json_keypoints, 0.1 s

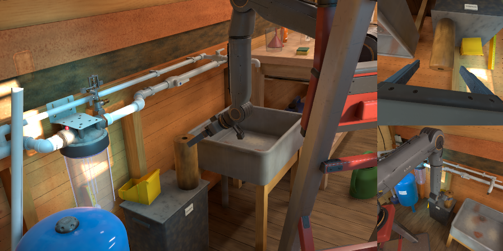R 536 401 708, 60 51 -62, -65 76 0, 128. Camera -871 644 1372, 91 -13 -39, -16 -98 -6
{"arm": {"points": [463.9, 339.8, 782.9, 583.5, 344.3, 708.3, 487.6, 456.9, 708.1]}}

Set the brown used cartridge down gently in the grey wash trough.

{"arm": {"points": [465.0, 340.8, 782.7, 584.6, 345.3, 708.3, 488.7, 457.9, 707.8]}}
